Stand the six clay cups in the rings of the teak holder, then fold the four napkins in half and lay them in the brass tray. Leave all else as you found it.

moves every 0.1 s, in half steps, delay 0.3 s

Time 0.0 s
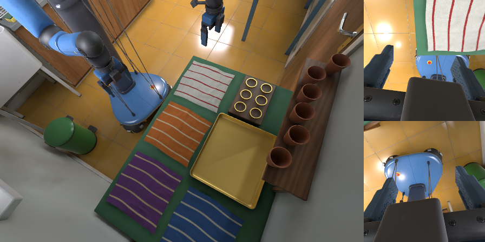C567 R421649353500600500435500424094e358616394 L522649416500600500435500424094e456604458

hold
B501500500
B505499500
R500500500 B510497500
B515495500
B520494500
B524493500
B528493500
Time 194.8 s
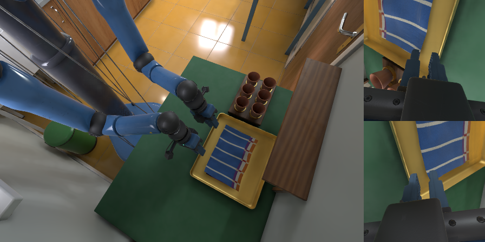C567 R505677286546585474575447459018e402651311 L521677316546585475425552541018e443651387

hold
hold
R490494498500500500540 L497494508500500500540
R480486494500500500540 L493486519500500500540
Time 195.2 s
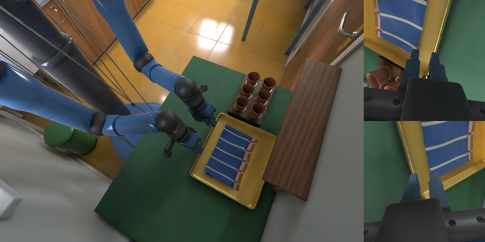C567 R503676287544586475576450459018e402651311 L519676317544587476424550542018e443651387

R464478490499500498540 L489478534499500498540
R449470486499500498540 L485470547498500496540
R440464484499500498540 L480462556498498496540
R438460481498500496540 L479460559499498498540
R436460482498500496540 L480462560499500498540
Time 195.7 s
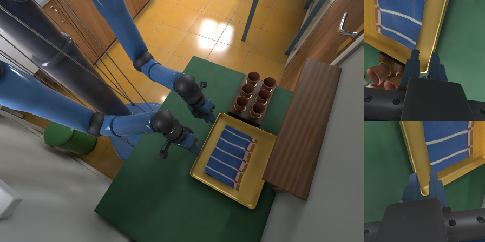C567 R498672285545586475576449459023e397652310 L518673322545586476425551541030e440653391

R435462480498500496535 L480462560498500496528
R440464482 L483462557498500496500
R446466484499500498500 L483466552
R454472486 L486472544499500498500
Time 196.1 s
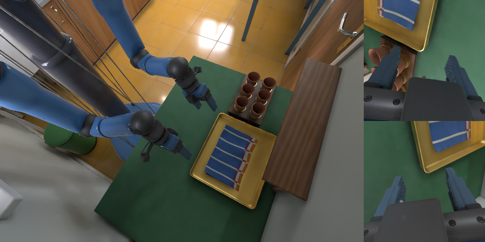C567 R485665282547585475574447459073e390654311 L513665333546585475425553540081e436655396

R464478488499500498500 L490478536
R474486492 L494484525
R484490494 L496490515
R492494497 L497496508
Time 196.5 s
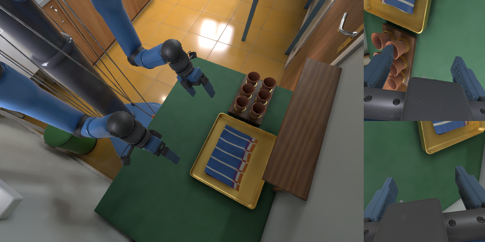C567 R473657278549584474573445460094e383655311 L510657345548584473427555540094e432656402

L498500501499500498500
hold
hold
L500498500
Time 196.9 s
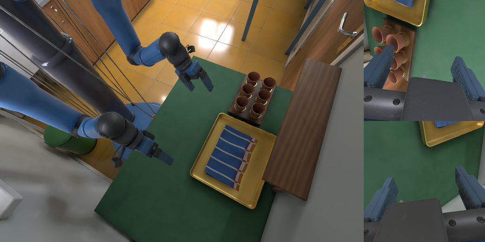C567 R469655277549583474573444460094e381656311 L509655349548583474427555540094e431656403

hold
hold
hold
hold
